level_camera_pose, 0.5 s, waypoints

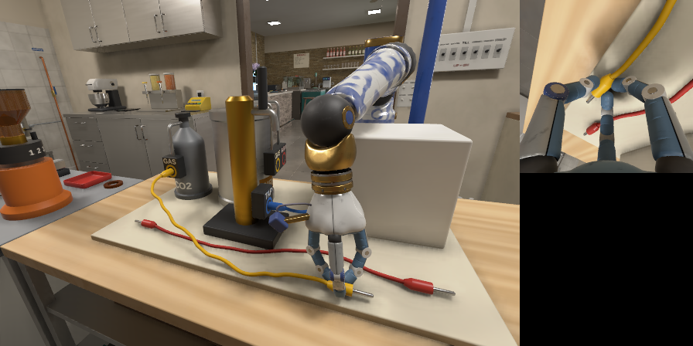R 115 298 304, 8 98 -20, 30 16 94, 15, tips 0 -18 147, 12 9 145, -11 8 145. Base. Camera 1114, -1 34 94, 100 4 0
R529575326508598480530516594015t500500500i500500500m500500500 B500500500

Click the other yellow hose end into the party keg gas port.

R529573326508598480530516594000t500514493i495489495m503489496
